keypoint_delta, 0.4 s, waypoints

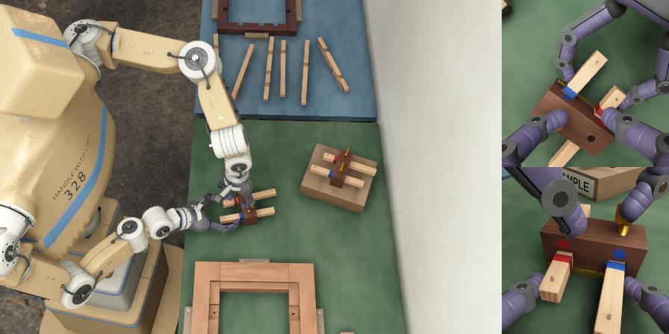R -16 1469 742, 80 45 39, 44 0 -90, 64, tips 0 -42 146, 0 39 147. L 3 1402 741, 0 100 0, -83 0 56, 29, tips 0 22 146, 0 -23 147. Base. Camera 1495, 3 85 52, 100 -3 0

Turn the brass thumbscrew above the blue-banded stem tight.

R500500500507500486493500514t500514498i500478496 L519501518502499499495500504t500501500i500503499 B500500500
